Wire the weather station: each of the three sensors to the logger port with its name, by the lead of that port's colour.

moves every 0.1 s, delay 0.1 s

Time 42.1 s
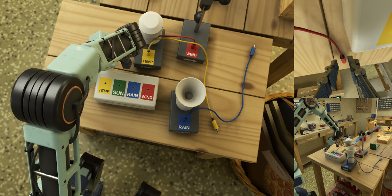C578 R444745329436577501499500400027e460627277

R496506500
hold
R500501500500500500473
hold
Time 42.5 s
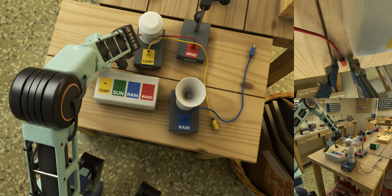C578 R443747330436577501499500400027e460628278

hold
hold
R499500500
hold
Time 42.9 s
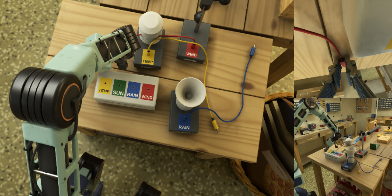C578 R443747329436577501499500400012e460628278

hold
hold
R502487500
R504474498499500500500
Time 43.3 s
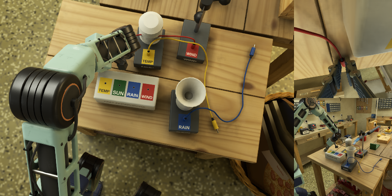C578 R443746330436577501499500400012e460627277

R507462491496498496500
R508459484492495491500
R509467476487493485500e476482481
R510479469483491480500
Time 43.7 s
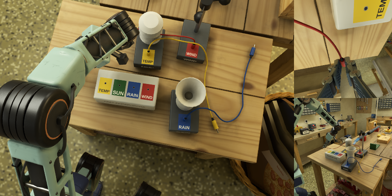C578 R446730323446583489503490401012e455618268

R514486466483490478500
R520488466484490476500
R528487468487490475500
R533487472491490473500
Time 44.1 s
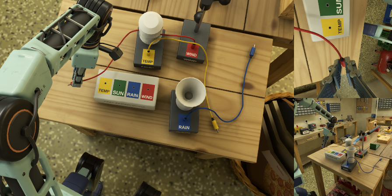C578 R455724309480591464509466407012e444614263

R537486476497491473500
R539486481502491472500
R539486486507491473500
R538487491511491474500
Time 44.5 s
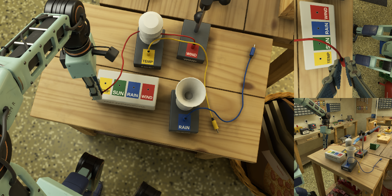C578 R471718300521592466507464407012e438608251

R537488496514491474500
R535490502515491475500
R532492508516491476500
R530495512517491477500e482500483
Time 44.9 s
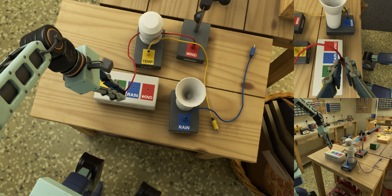C578 R486713301555583490509482402012e435603238

R529502513517492478500
R526510512515493481500
R520517509510495488500
R512520505505497495500
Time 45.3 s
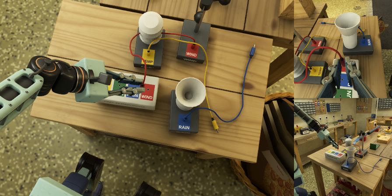C578 R496717305575565512517499401012e421609239

R507514502
hold
hold
R500500499
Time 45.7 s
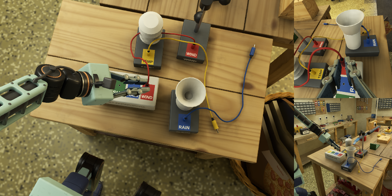C578 R498721306575564514518501402012e418612242

R500501500
R501503501500500498500
R502506502
R501507502
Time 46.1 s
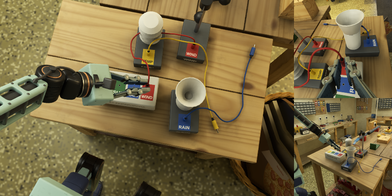C578 R498722306576563514518500402012e416614243

R500507501
R499507500
R500506500
R500506499
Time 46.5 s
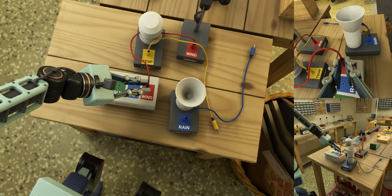C578 R498725306576563514518500402012e414616246

R499507499
R499507499
R500507499
R500509499
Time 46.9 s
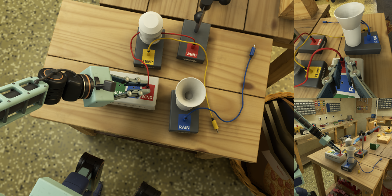C578 R498727306577562515518501402012e411618247

R500511499
R500512499
R500512499499499502500
R500512499
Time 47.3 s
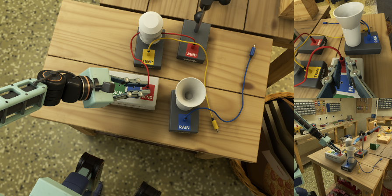C578 R498728306578561515519501402013e409620248

R500512500
R501511500
R501511499
R501511499
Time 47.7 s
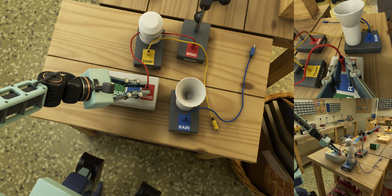C578 R498729306578561515519501402013e408622248

R500512499
hold
hold
hold
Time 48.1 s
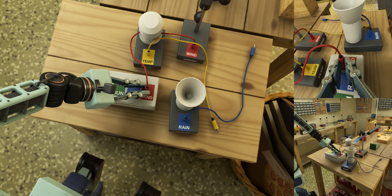C578 R498732306577562516519501402012e408623250

R501501500
R501500501499501501510
R501500501500501501507
R501500501500500500500
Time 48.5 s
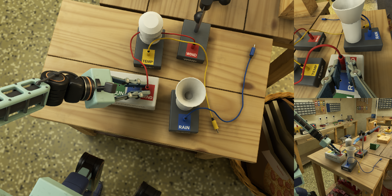C578 R498732306576563514518501402021e409622250

hold
hold
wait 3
R501493500
R503487501
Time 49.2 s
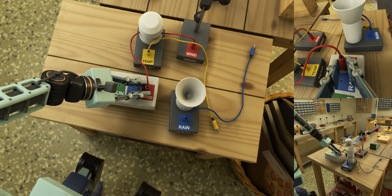C578 R498731307577563515518500402019e409621249

R503484501
R503484501
R503486501
R503489501
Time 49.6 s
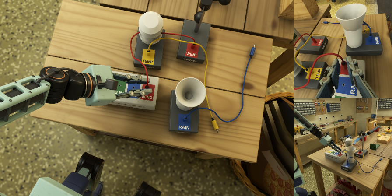C578 R500724307576563515519500402019e414616246

R501494501
hold
hold
R500500500500500500481
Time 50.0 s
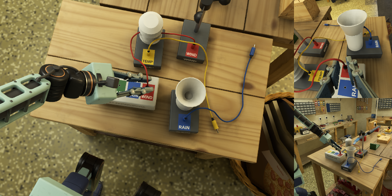C578 R500722307576563515518500402019e415615245

hold
hold
hold
hold
